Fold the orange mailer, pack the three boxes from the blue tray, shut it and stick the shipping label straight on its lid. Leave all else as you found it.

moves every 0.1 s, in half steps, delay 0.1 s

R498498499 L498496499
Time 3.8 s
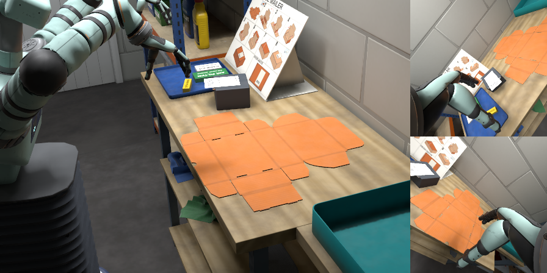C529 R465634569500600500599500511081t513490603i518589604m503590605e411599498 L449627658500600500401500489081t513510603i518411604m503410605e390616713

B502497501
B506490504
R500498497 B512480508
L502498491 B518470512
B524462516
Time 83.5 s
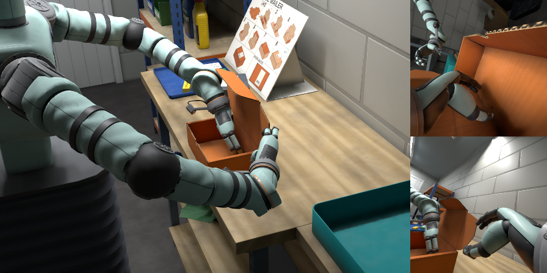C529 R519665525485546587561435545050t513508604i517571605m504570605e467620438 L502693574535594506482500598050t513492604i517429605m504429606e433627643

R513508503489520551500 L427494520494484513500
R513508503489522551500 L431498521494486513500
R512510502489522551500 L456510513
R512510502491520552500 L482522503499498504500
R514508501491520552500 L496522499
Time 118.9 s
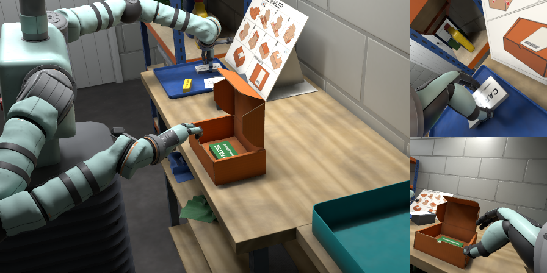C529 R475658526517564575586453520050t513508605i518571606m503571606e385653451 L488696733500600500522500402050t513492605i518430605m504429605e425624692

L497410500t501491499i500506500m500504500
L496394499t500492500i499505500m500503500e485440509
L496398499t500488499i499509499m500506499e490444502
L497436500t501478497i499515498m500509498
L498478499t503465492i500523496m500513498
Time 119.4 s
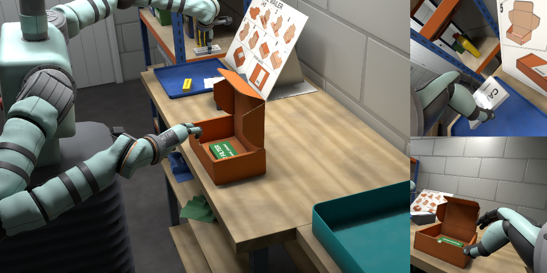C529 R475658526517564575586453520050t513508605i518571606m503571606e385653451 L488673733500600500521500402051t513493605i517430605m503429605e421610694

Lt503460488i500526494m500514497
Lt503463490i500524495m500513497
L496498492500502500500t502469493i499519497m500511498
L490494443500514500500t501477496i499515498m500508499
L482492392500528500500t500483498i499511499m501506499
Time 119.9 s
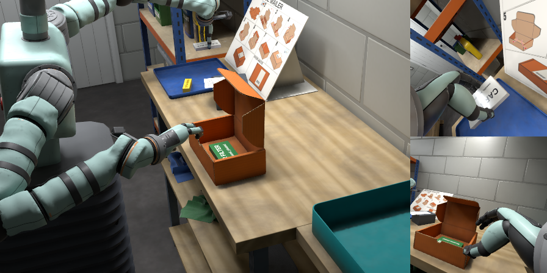C529 R475658526517564575586453520050t513508605i518571606m503571606e385653451 L488673731500600500520500402049t513492605i518430605m503430605e419608695

L480490370500534500500t500487499i500508500m501505500
L481492363498534499500t500490500i500506500m500503500
L482494364497534500500t500492500i500505500
L484496365499534502500t500487499i500508499m500505499
L484496365499534502500t501476496i500514498m500508498
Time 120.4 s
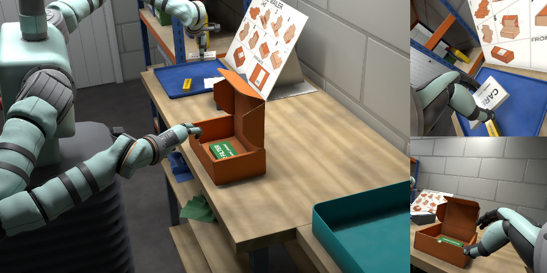C529 R475658526517564575586453520050t513508605i518571606m503571606e385653451 L483672695501600501488501401052t513494605i518430606m503429606e415600696

L482494364499534502500t503463491i499523496m500513497e528478472
L481492365497534503500t504459487i499526494m500515496e534476465
L481492365497536503500t503463490i499524495m501513497
L481494365499536502500t502469493i500520497m501511498
L481494365497534500500t501477496i500515498m501508498
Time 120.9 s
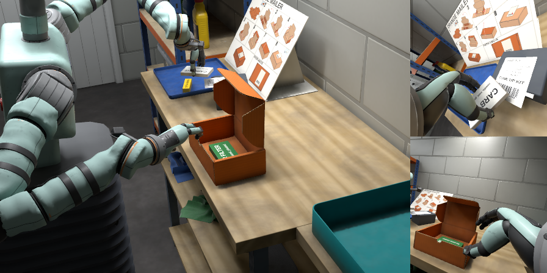C529 R475658526517564575586453520050t513508605i518571606m503571606e385653451 L479671658500600501456501410049t513491605i517430605m503430605e425595686

L482494364497534500500t500483498i500511499m500506499
L482494364499534502500t500488499i500508500m500505500
L481494365499534502500t500490500i500506500m500504500
L482494364498536499500t500492500i499505500m500503500e546500419
L483494367498536499500t501487499i499508499m500505499e541506415
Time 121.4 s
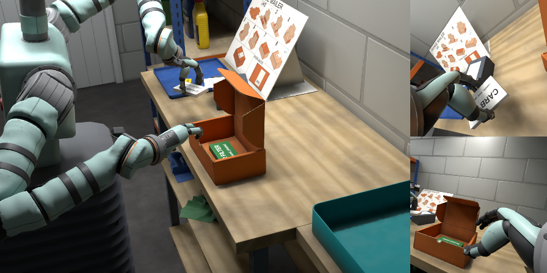C529 R475658526517564575586453520050t513508605i518571606m503571606e385653451 L475670621500600501430500429051t513493605i518430606m504429606e439592665

L487494368497534500500t502476496i499515498m500508498e537512411
L503496368497534500500t503462490i500524495m500513497e533520413
L521498370497536500500t503458487i500527494m500515496e530530413
L542502376497534500500t503463490i500525495m500514497e525546422
L562506390498532499500t502470493i499520497m500511498e522560432
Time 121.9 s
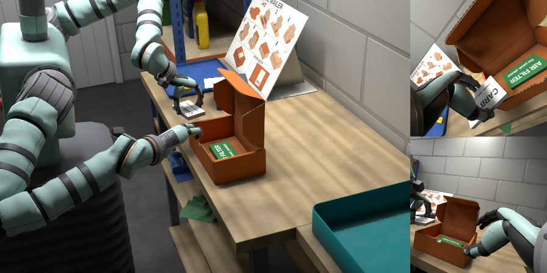C529 R475658526517564575586453520050t513508605i518571606m503571606e386653451 L477670585499600501411500455049t513491605i518430605m503430605e447598641

L575512427498524499500t501477496i499515498m500508499e517564451
L579526464497512497500t501484498i499511499m500506499
L569542489497506497500t501488499i500508500m501505500
L553556502t500490500i500506500m501504500
L529566506t500492500i500505500m500503500
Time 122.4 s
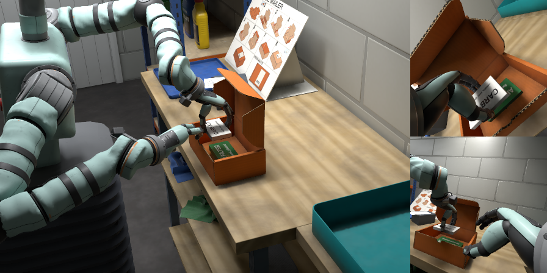C529 R475658526517564575586453520050t513508605i518571606m503571606e385652451 L497678571498600501405499469051t513493605i518430605m504429606e450615632

L507570504t500488499i499507499m500505499
L499556502t501478497i499513498m500508498
L499536502t502465492i499522496m500512497
L497518500t503460489i500526495m500514497
Lt503463490i500523495m500513497
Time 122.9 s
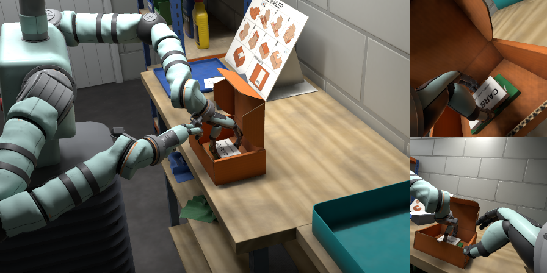C529 R475658526517564575586453520050t513508605i518571606m503571606e385652451 L499692572499600501405500469049t513492605i517431605m503430605e451623630

Lt502468493i500520497m500511498
Lt501475495i500516498m500508498
Lt501484498i500510499m500505499
Lt500494500i500503500m500502500
Lt500499500i500499500m500500501
Lt500501500i500499500m500499500
Li500499500m500499500
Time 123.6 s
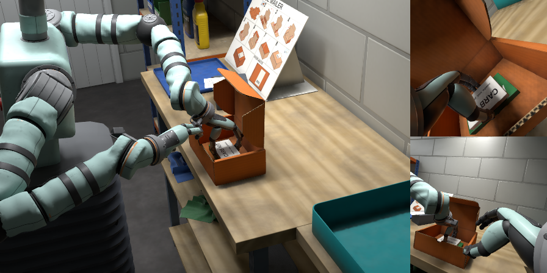C529 R475658526517564575586453520050t513508605i518571606m503571606e386653451 L499693572500600500405500469053t513494604i518428605m503428605e451624630

Lt500501500i500498500m500498500
Lt500505500i500495500m500495500
Lt500508500i500492500m500492500
Lt500505500i500495500m500495500
Lt500501500i500499500m500499500
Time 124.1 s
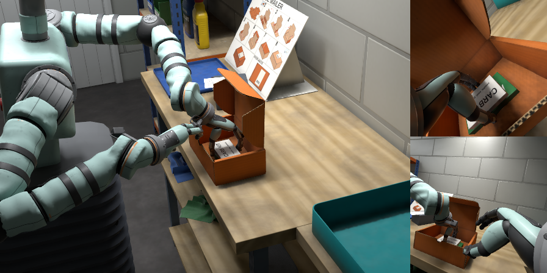C529 R475658526517564575586453520050t513508605i518571606m503571606e385652451 L499693572500600500405500469068t513501604i518421605m503421605e451624630

hold
hold
L499488502
L496440502
L486394501
L449392499
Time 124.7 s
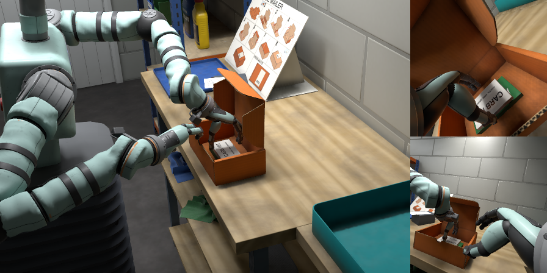C529 R475658526517564575586453520050t513508605i518571606m503571606e385653451 L498681572500600500405500469066t513500604i518422605m503422605e451616633

L419416498
L440452500500500500500
L476482501
hold
hold
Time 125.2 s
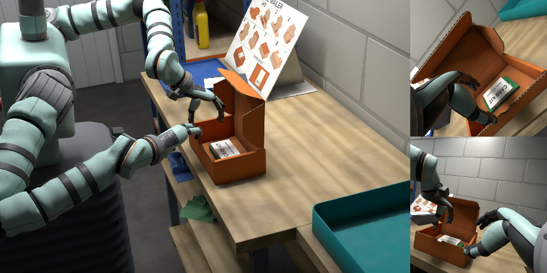C529 R475658526517564575586453520050t513508605i518571606m503571606e386653451 L487670571500600500405500469066t513500604i518422605m503422605e449606635

L463492542500504500500t500497500i500503500m500503500
L429488587500506500500t500491500i500509500m500508500
L427490614500508500500t500488500i500512500m500512500
L443494624502510501500t500496500i500502500m500504500
L463498627500510503500t501489499i500507499m500504499
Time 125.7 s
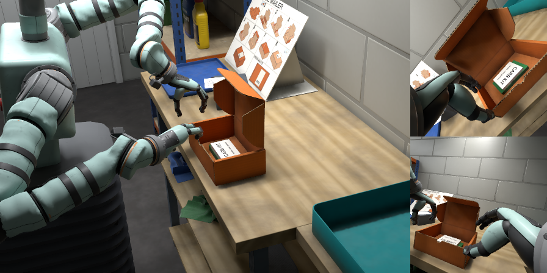C529 R475658526517564575586453520050t513508605i518571606m503571606e385653451 L474669594501600499403501475047t513491605i518431605m503432605e444600658

L479500630500510503500t500499500i500502500m500503500
L489500633503512503500t500496500i500504500m500504500
L493498634503512503500t501485498i500510499m500506499
L493498634502512501500t500499500i500501500m500501500
L492498633500512500500
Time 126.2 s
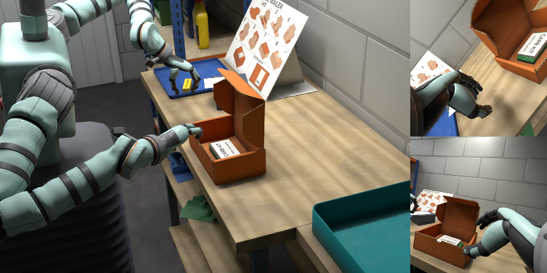C529 R475658526517564575586453520050t513508605i518571606m503571606e385653451 L471669630500600500401500486029t514480604i518440605m503437605e420605694

L493498631500512500500
L495498633503512500500
L495496633503512500500
L494496630500514500500
L494498630500514500500
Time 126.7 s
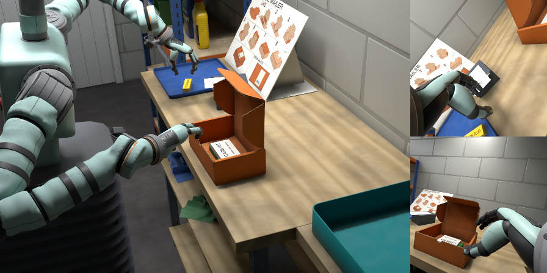C529 R475658526517564575586453520050t513508605i518571606m503571606e385653451 L469669666500600500400500499038t513486604i518435605m503435605e388605708

L496502628500512500500
L496524613502510501500
L496548590503508500500
L498554550501506498500
L499546514
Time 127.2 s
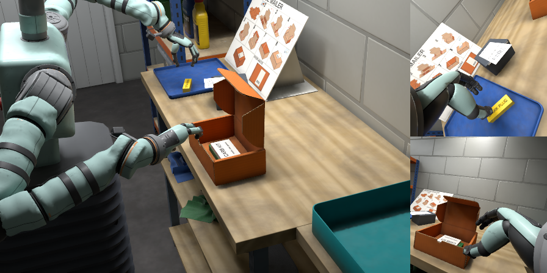C529 R475658526517564575586453520050t513508605i518571606m503571606e386653451 L468678693500600499400500507038t513486604i518435605m503435605e378607710

L497526500
L497506497
hold
hold
L496530499e510506500
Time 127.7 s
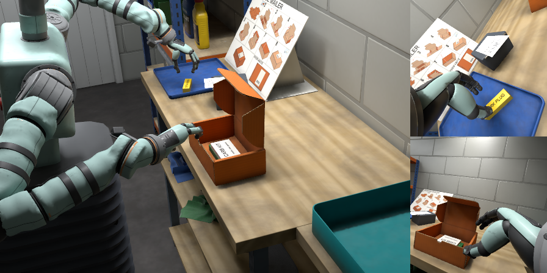C529 R475658526517564575586453520050t513508605i518571606m503571606e385653451 L468682693500600500400500508038t513486604i518435605m503435605e379609710

L493562499e520516501
L494560501e519524502
L496544499
L496522499
hold
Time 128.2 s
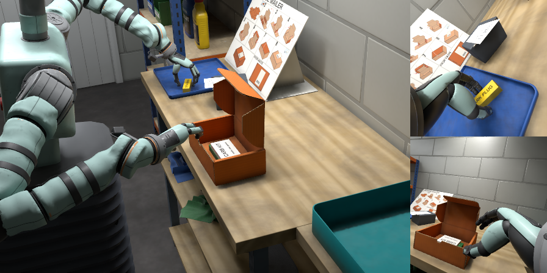C529 R475658526517564575586453520050t513508605i518571606m503571606e385653451 L467695693500600500400500508038t513486604i518435605m503435605e383613710

hold
hold
hold
L500496500500502500500
Lt500495500i500505500m500506500
Lt500489500i500511500m500511500
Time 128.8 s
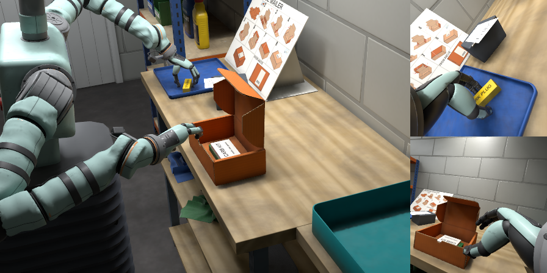C529 R475658526517564575586453520050t513508605i518571606m503571606e386653451 L467695693500600500400500508038t513486604i518435605m503435605e383613710

Lt500495500i500503500m500502500
Lt501481495i500511497m500506498
Lt503468487i499521493m501511496
Lt505462479i499527488m501515494
L498472499t505465481
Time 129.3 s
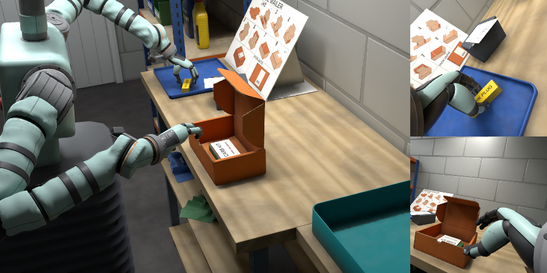C529 R475658526517564575586453520050t513508605i518571606m503571606e385653451 L467695693500600500400500508018t513474603i517444605m504444605e383613710

L498432499t505464480i499527488m500514494
L498404499m500515494
L497396497t505465481i498525489m500514495
L497418497t505468483i498522490m500513495
L498460499t504471487i498519492m500511496
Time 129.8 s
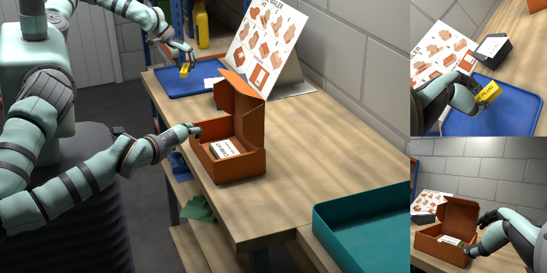C529 R475658526517564575586453520050t513508605i518571606m503571606e385653451 L467675693500600500400500508018t513475604i520445605m504444605e376605709

Lt504475490i497517494m500510497
Lt503478491i496514495m500509497
Lt503480493i497513496m500508497
L498494470500496500500t503483494i498512496m500507497
L500494415500490500500t503482494i499513496
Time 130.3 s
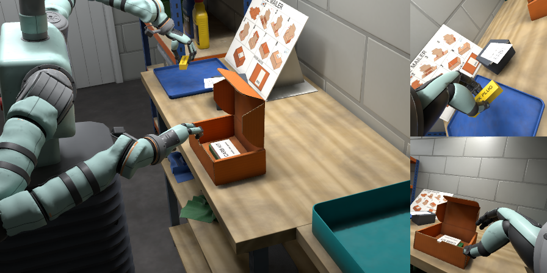C529 R475658526517564575586453520050t513508605i518571606m503571606e386653451 L468673692500600500400500508019t513475604i517444605m504444605e377605709

L503494376502488501500t502479492i500514495
L504492366500488500500t502476490i500517494m500508497
L504490366498488499500t502473488i500519493m500509497e581504486
L504490366500486500500t503470486i499520492m500510496
L504492366500486500500
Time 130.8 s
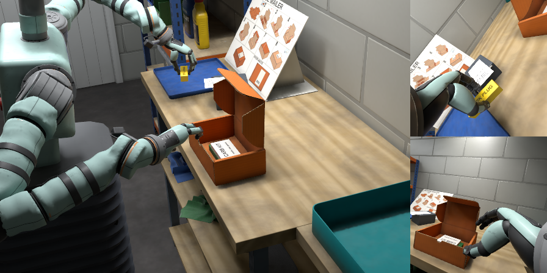C529 R475658526517564575586453520050t513508605i518571606m503571606e386653451 L469672659500600500400500497018t514475604i518445605m504444605e397606706

L501492366498488499500t503471487
L501492366498488499500t503472487
L503492368498486499500t502473489i501519493m500509497e625488404
L504492366500486500500t502474489i501518493e618476385
L503492368500488500500t502475490i500517494m500508497
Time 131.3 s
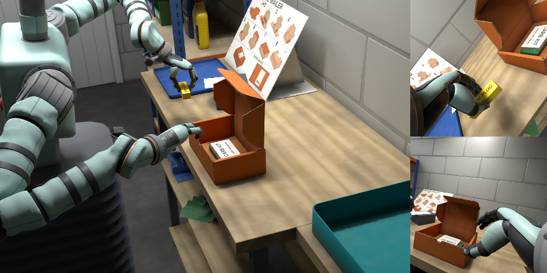C529 R475658526517564575586453520050t513508605i518571606m503571606e385653451 L471670622500600500401500484018t514475604i518445605m503444605e431604684

L507492369498488499500t502476490
L516494371497488500500t502477491i499516494
L529496374497488500500t502478491m501508497
L546500380498490499500i499515495
L561506397498492499500t501479492m500507497
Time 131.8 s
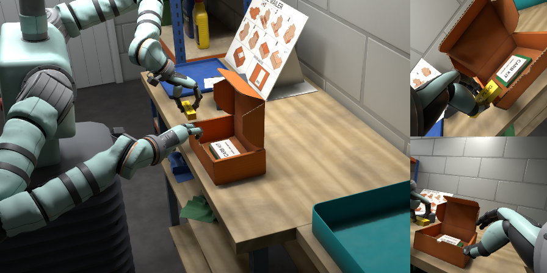C529 R475658526517564575586453520050t513508605i518571606m503571606e385652451 L477670586499600501404500472018t514475604i518445605m504444605e448602646

L572512425t501478492m500508497
L578522458497498497500t502476491i499516494
L576532490
L557548506
L529564508
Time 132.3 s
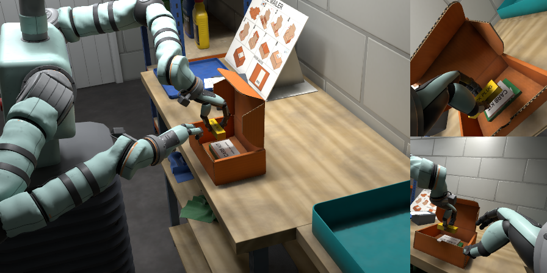C529 R475658526517564575586453520050t513508605i518571606m503571606e386652451 L497677571499600501405499469018t513475604i516444605m503444605e450614632

L511562506498500499500
L502546504
L499526504
Lt501477491
Lt502476490i501516494
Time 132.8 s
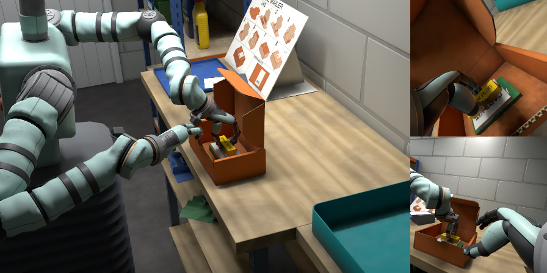C529 R475658526517564575586453520050t513508605i518571606m503571606e385652451 L499688572500600500405500469018t513475604i516445605m503445605e451621631

Lt502474489i501518494m500509497
Lt502472488i500519493
Lt500485495i499510497m500505498
Lt499500500i499500500m501500500
Lt500501500i499499500m500499500
Lt500501500i500498500m500498500
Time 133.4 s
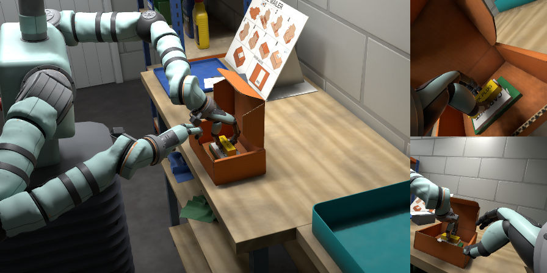C529 R475658526517564575586453520050t513508605i518571606m503571606e386653451 L499689572500600500405500469021t513477604i517444605m504444605e451622631

Lt500501500i500498500m500498500
Lt500502500i500497500m500497500
Lt500510500i500491500m500492500
Lt500513500i500488500m500489500
Li500492500
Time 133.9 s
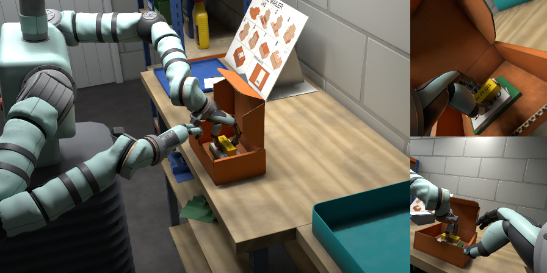C529 R475658526517564575586453520050t513508605i518571606m503571606e385652451 L499690572500600500405500469033t513483604i517437605m503438605e451622631

hold
Lt499502500
hold
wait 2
L494470501
L487418500
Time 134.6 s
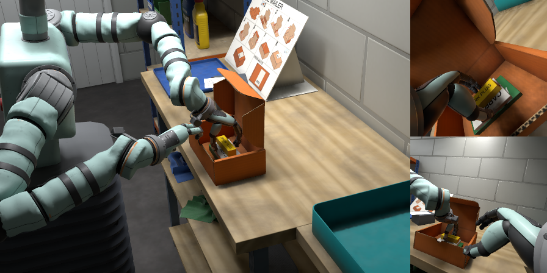C529 R475658526517564575586453520050t513508605i518571606m503571606e385653451 L499689572500600500405500469048t512491604i517431605m503431605e451620632

L459398503
L418416505
L403446529
L413472571
L428490601502502501500
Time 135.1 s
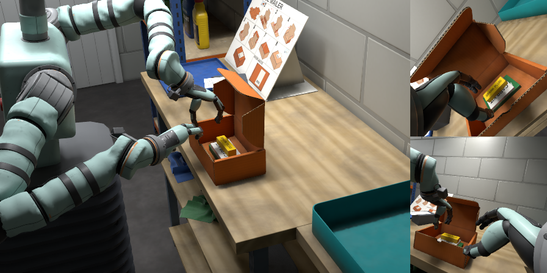C529 R475658525517564575586453520050t513508605i518571606m503571606e385653451 L483669576501600499405501469048t512491604i517431605m504431605e448602643

L439496615503506500500
L449496622503514497500e462502629
L463494624502526491500e442524649
L473492628502534488500e413530659
L474492629501536486500e382532657
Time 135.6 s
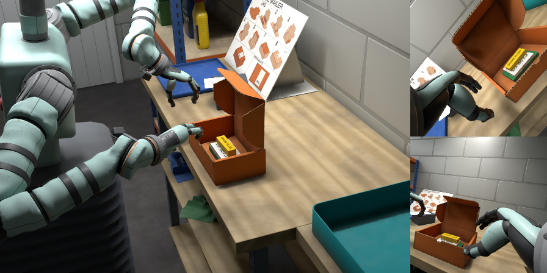C529 R475658526517564575586453520050t513508605i518571606m503571606e385653451 L470668608507600499401507485048t512491604i517431605m503431605e433604680

L474494629501536486500e352526643
L476494627501538486500e326512618
L478494612503532487500
L484492583502522491500
L489496548501512496500
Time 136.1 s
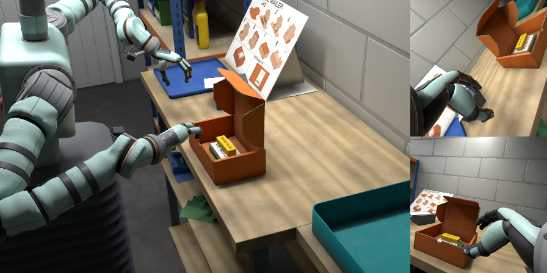C529 R474658526517564575586453520050t513508605i518571606m503571606e385653451 L464667641519598496403520517048t512491604i517431605m503431605e393606707

L496498520
L500498503
hold
hold
B500496500
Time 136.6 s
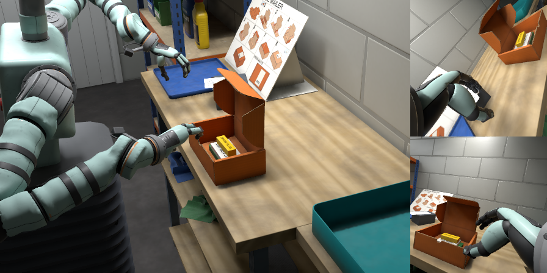C529 R475658526517564575586453520050t513508605i518571606m503571606e386653451 L464667645520598496404521520048t512491604i517431605m503431605e389606708

B499485500
B498470500
B498457500
B498449500
B497446500
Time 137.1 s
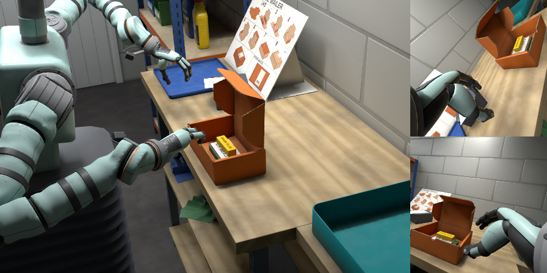C529 R478658512518564574586453521050t513508605i518571606m503571606e390653434 L467667631520598496404521520048t512491604i517431605m503431605e395606690

B497448500
B498456500
B499469500
B499484500
L495500512
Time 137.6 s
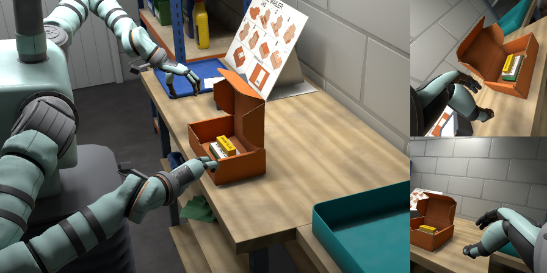C529 R484658488517564575586453520050t513508605i518571606m503571606e395652414 L473666607520598497404520520048t512491604i517431605m503431605e398606671

hold
hold
hold
hold
hold
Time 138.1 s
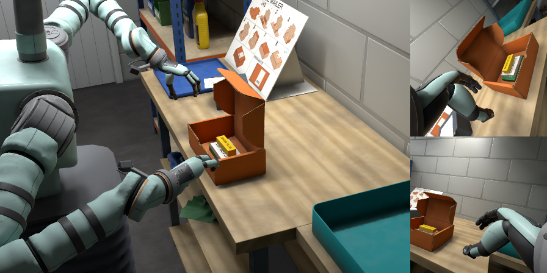C529 R484658489517564575586453521050t513508605i518571606m503571606e395653414 L472667608520598496404521520048t512491604i517431605m503431605e398606671

hold
hold
hold
hold
R498500499 L498498499
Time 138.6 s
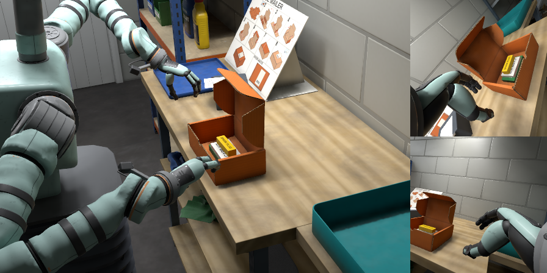C529 R484658489517564575586453520050t513508605i518571606m503571606e395653414 L472667608520598496404521520048t512491604i517431605m503431605e398606671

Re499498502 L498500499e503498500
Re497494503 Le504492498
R497498500e495492506 Le505488497
Re495490509 Le507488498
Re495488509 Le505486497
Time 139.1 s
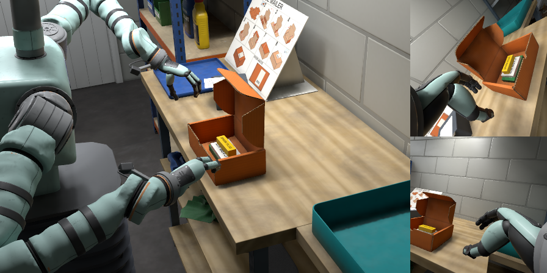C529 R484658489518564575586453520050t513508605i518571606m503571606e394651416 L473667608520598496404521520048t512491604i517431605m503431605e399604671

Re494488511 Le505486497
Re494488511 Le505488497
Re494488511 Le504488495
R497496500e495488509 L497496500e503490497
Re495490506 Le501490498
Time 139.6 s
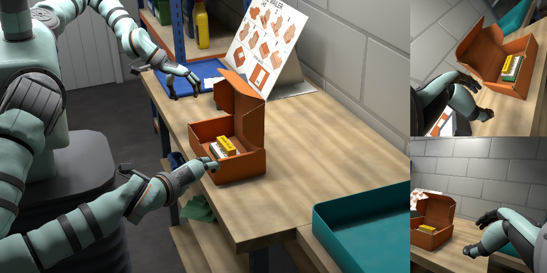C529 R484658489517564575586453520050t513508605i518571606m503571606e392648419 L472667608520598496404521520048t512491604i517431605m503431605e400600670

Re496492505 Le501494498
R498496499
hold
hold
L500494500
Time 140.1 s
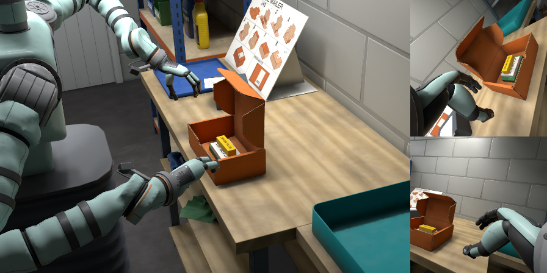C529 R484658489517564575586453520050t513508605i518571606m503571606e392647419 L472667608520598496404521520048t512491604i517431605m503431605e401599669

hold
R499496502499500502500t500497500i500502500m500502500 L499496502t500501500i501498500m500499500
R515486525490498515500e562460465 L511502515495518493500
R538474557479494535500i500502500 L527508530490540487500
R553468572473494545500 L538510542490550484500
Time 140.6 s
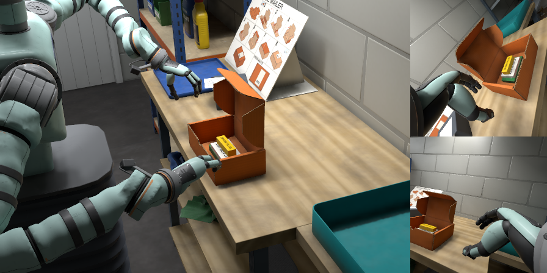C529 R486657493510569572589462524053t512506605i518572606m503572606e407640413 L474667609523597492407524528049t512492604i518430605m503430605e398599670

R558468571470498546500 L541510544488550483500
R558468568472498544500e680416523 L541510544487550481500
R555466563472498544500e663448554 L541510541488550483500
R550466565472498544500e651472577 L553516533490550484500
R549466569472496544500e643472597 L573522521492550488500
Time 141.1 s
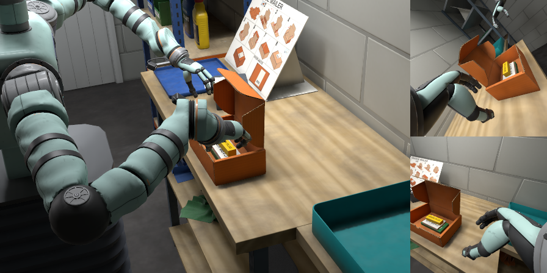C529 R501650511474582551594510531054t512506605i518573606m503572606e453624423 L487671620529591469436542564050t512492604i518429605m503430605e407600667

R549470566471496541500e626470606 L586530506495544493500
R547470562474496538500e603464605 L593532491498536499500
R546472564476496535500 L591534468502530501500
R553470577479496532500 L574528429509526502500
R559468592484496526500 L557526396515522504500
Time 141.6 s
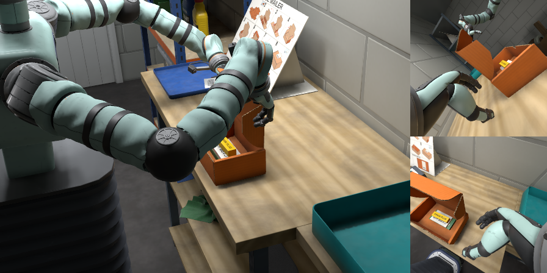C529 R514643530441575529580553527054t512506605i518573606m503572606e481614454 L511681617517589458465545582050t512492604i518429605m503430605e437617643

R559470605491498511500 L545524382517518504500
R544478611497500500500 L533520390516514503500
R509488618 L515508435
R478496622 L499498479503500500500
R459502619
